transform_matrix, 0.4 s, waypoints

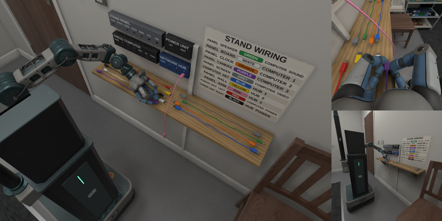R -198 -520 799, -82 -2 -57, 39 71 -58, 19, tips 0 -13 158, 21 0 125, 0 25 158, -25 0 158. Base. Camera -701 50 1693, 36 -49 -80, -80 -60 0
matrix: -0.419 0.386 -0.822 -0.198 0.700 0.714 -0.021 -0.520 0.578 -0.584 -0.570 0.799; gripper: 0.019; thumb: 0.000 -0.013 0.158; index: 0.021 0.000 0.125; middle: 0.000 0.025 0.158; ring: -0.025 0.000 0.158
base: 0.000 0.000 0.000

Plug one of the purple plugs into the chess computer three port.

matrix: -0.420 0.388 -0.820 -0.198 0.697 0.716 -0.018 -0.519 0.581 -0.579 -0.572 0.795; gripper: 0.013; thumb: 0.000 -0.014 0.157; middle: -0.001 0.018 0.157; ring: -0.019 0.001 0.158
